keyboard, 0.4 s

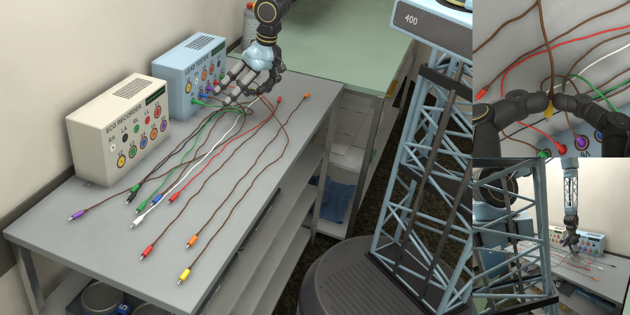R 87 703 1346, -11 99 7, -86 -6 -51, 3, tips 0 -15 158, 30 123 159, 0 11 160, -30 125 157. Base. Camera 790, 2 57 82, 100 -4 0

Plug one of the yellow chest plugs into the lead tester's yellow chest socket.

> a85 r17 s32 k1 q23 j1 x3
